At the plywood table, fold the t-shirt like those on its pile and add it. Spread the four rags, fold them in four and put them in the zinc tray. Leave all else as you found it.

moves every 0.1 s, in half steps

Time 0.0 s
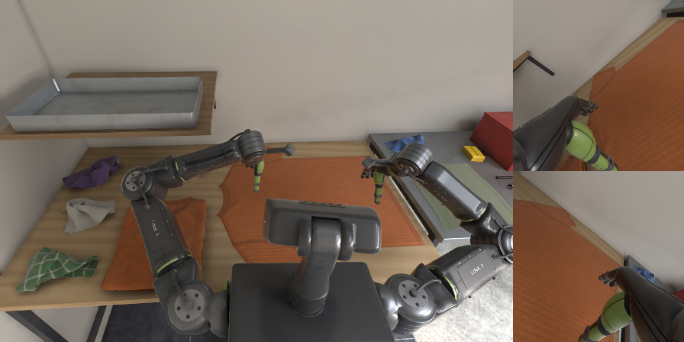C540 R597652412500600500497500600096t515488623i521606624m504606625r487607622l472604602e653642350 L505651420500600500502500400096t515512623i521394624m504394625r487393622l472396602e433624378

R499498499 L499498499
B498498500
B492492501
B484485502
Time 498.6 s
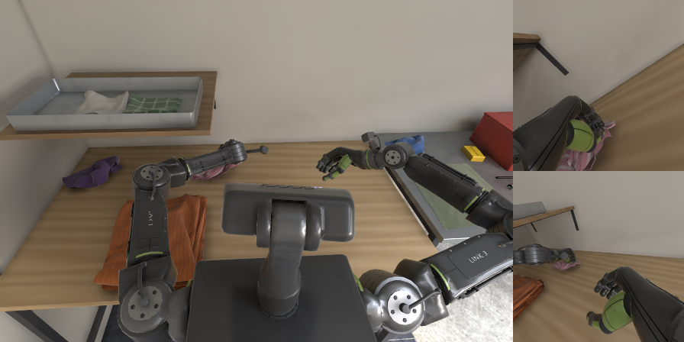C540 R558641417430571490486500599037t515521625i521572625m504573625r488574622l472575610e640617337 L484674471495596528519529406000t516454621i519441626m503446624r487450622l472447609e436624380

hold
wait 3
B499499500
B494493500
B487482500
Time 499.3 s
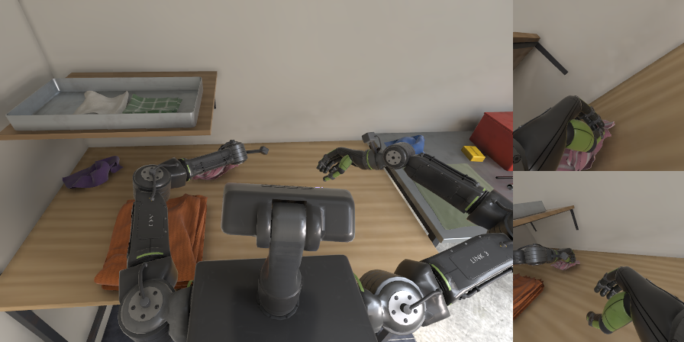C540 R559641416430571489486501599037t515521625i521572625m504573625r488574622l472575610e641617336 L485675470495596528519528406000t516454621i519441626m503446624r487450622l472447609e437624379

L505494494501500501500 B479471500
B471462500
B466456500
B463452500
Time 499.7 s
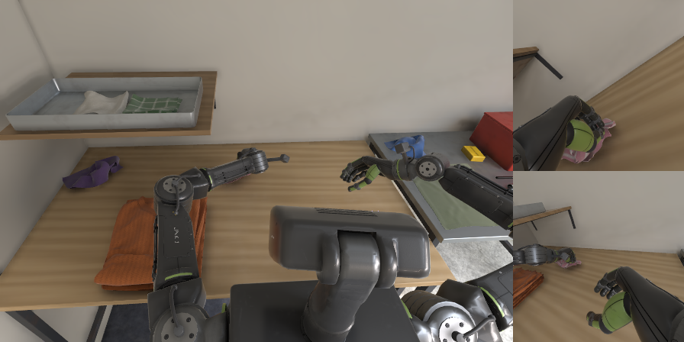C540 R578640404430571490486500599037t515521625i521572625m504573625r488574622l472575610e657617325 L504674457494596529519529406000t516454621i519441626m503446624r487450622l472447609e453624368

B463451500
B464452500
B467456499
B472463499
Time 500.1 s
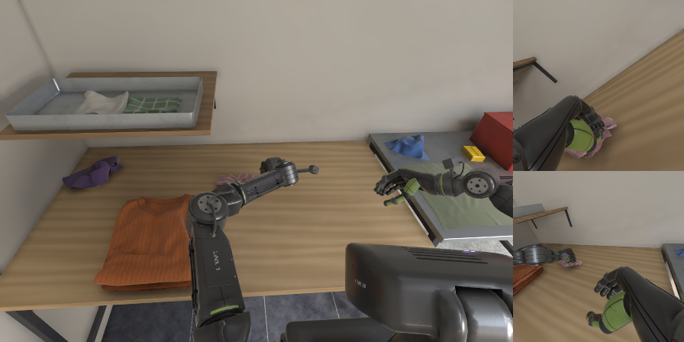C540 R599641390430570490486500599037t515521625i521572625m504573625r488574622l472575610e679617311 L526674444494596529519529406000t516454621i519441626m503446624r487450622l472447609e475624354

B479473500
B487483500
hold
hold
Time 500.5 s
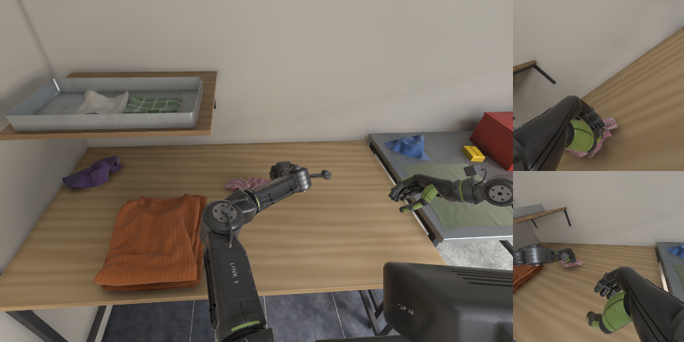C540 R605640386430571490486500599037t515521625i521572625m504573625r488574622l472575610e687616306 L532674439494596529519529406000t516454621i519441626m503446624r487450622l472447609e483624349

hold
hold
L505494494
hold
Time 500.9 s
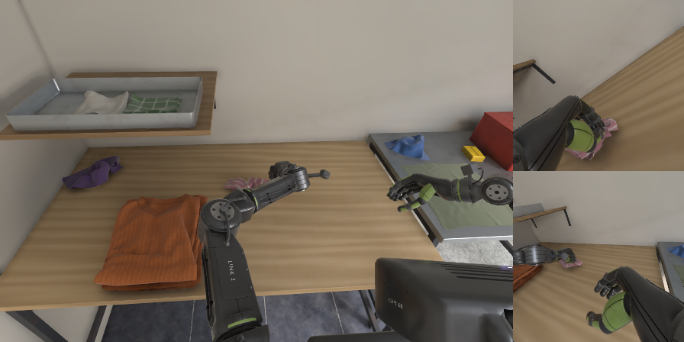C540 R605641386430571490486500599037t515521625i521572625m504573625r488574622l472575610e687617305 L531674440494596529519529406000t516454621i519441626m503446624r487450622l472447609e483624349

hold
hold
hold
hold
hold
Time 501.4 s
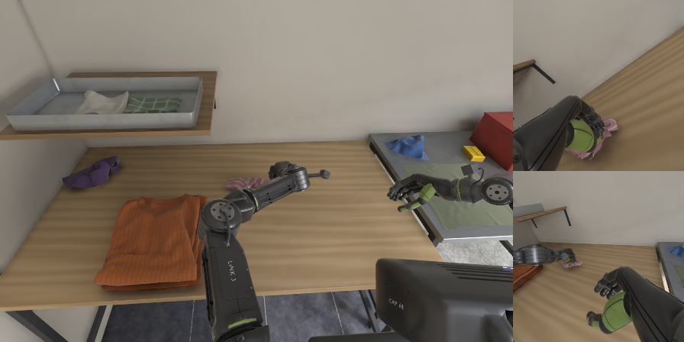C540 R605641386430571490486500599037t515521625i521572625m504573625r488574622l472575610e687617305 L531674440494596529519529406000t516454621i519441626m503446624r487450622l472447609e483624349

hold
hold
R496498499501504501500 L498484496503500500500
R496502499500508503500 L498466496504500501500
R493504499499512504500 L500448494507500501500
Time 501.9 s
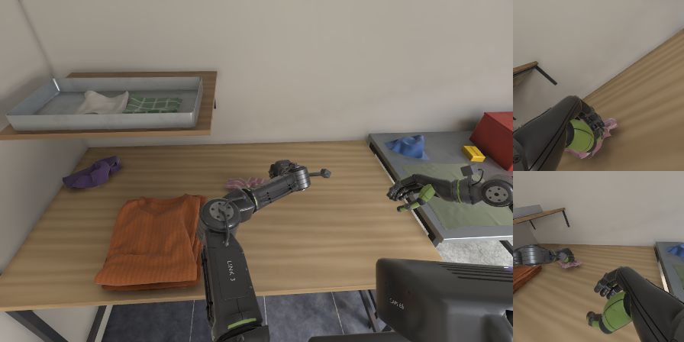C540 R605641386429570492489500599037t515521625i521572625m504573625r488574622l472575610e687617305 L531671439494595530519531407000t516454621i519441626m503446624r487450622l472447609e482623348

R490506502500516506500t500499500i500501500m500501500l500501500 L501436493507500501500
R487506502502518507500 L500430492507500501500
R486506504502518507500r500501500 L500430494509500502500e498464493
R485506505500518506500 L498432493509500502500e498466493
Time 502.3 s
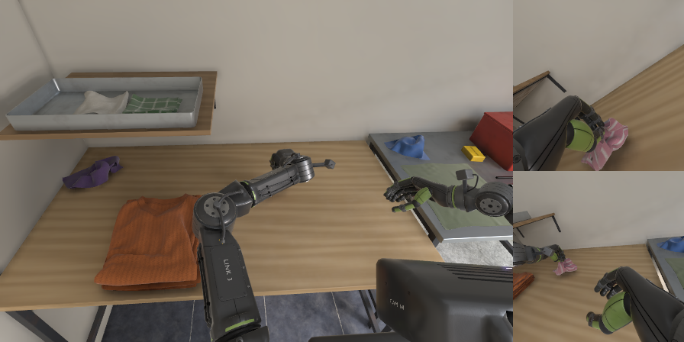C540 R602643388425566501501499600039t515520625i521573625m504574625r488574622l472576610e688617304 L531657438493593536519537409000t516454621i519441626m503446624r487450622l472447609e481616347

R482506505500520506500t500499500i500501500e498502509 L498430493507500501500e497470492
R481506507502520507500 L498432493507500501500e500468492
R481506507502520507500 L498430493510500501500
R479504505499520507500 L500432492509500502500
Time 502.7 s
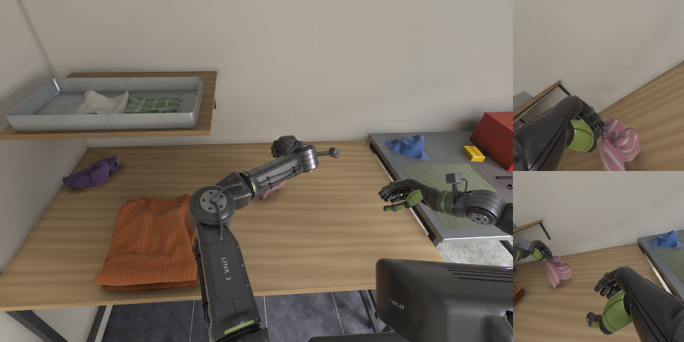C540 R599645390423563513516499599040t515519625i521574625m504574625r488574622l472576610e687617306 L532643438492591542518542411000t516454621i519441626m503446624r487450622l472447609e480609345

R476504506499520507500 L498430493509500502500
R476504508502520507500 L500430494507500501500
R476504508502522507500 L498432493507500501500
R474502509502522507500 L498430493509500502500e505468488
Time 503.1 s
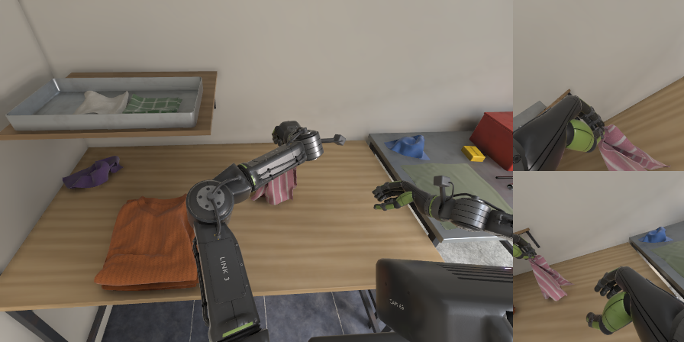C540 R594646393423559525530500595040t515519625i521574625m504574625r488574622l472576610e685616311 L532628437491588546517547414000t516454621i519441626m503446624r487450622l472447609e480604343

R471502509502522507500 L497430492510500501500e505468488
R468502509505522507500 L497430492508500500500e504472490
R465502512505524507500 L494432492507500501500e505476491
R463504515505524507500 L494430492509500502500e506474490
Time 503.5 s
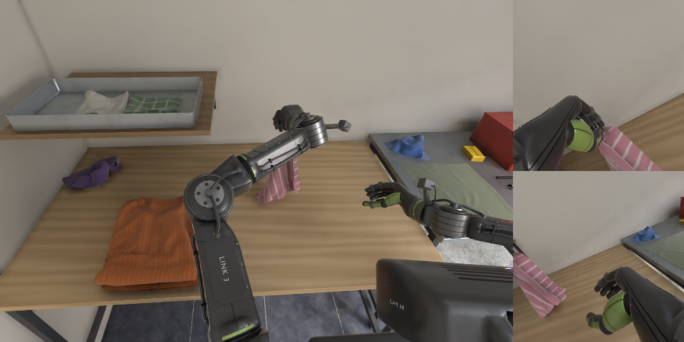C540 R588647396425554539546500589040t515519625i521574625m504574625r488574622l472576610e679615321 L531613436490585552517553417000t516454621i519441626m503446624r487450622l472447609e481598341

R460504515505524507500 L493432493509500502500e506476490
R460500515505524507500 L493430493507500501500e508476491
R457502515505524507500e446512564 L494432492507500501500e509476490
R456502517505524507500e442526566 L494430492509500502500
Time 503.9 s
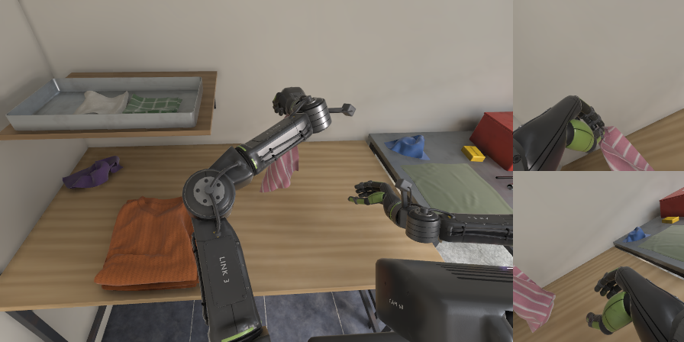C540 R580647400431549553561500579040t515519625i521574625m504574625r488574622l472576610e669615334 L530599435489582556516557420000t516454621i519441626m503446624r487450622l472447609e482592338

R456504517506524505500e434532565 L494432492509500502500
R461500514506520505500e441526552 L495446493507500501500
R471500509504514504500e455520535 L497462495
R486498504e478508515 L497478495503500500500
